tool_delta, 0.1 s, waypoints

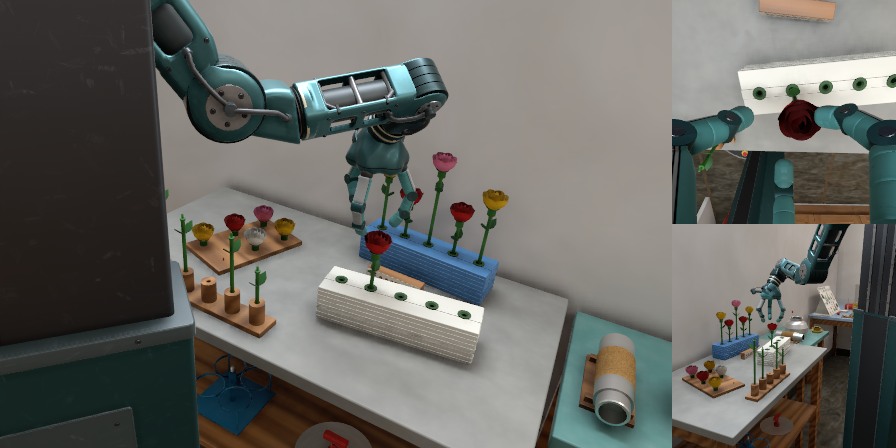R 90 375 758, 2 100 1, 55 0 -83, 60, tips 0 -39 152, 34 19 152, -32 19 152. Base. Camera 583, 4 46 89, 100 -8 0

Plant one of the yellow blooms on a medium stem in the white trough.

R469433511501499500501t500500500i501501500m498501500
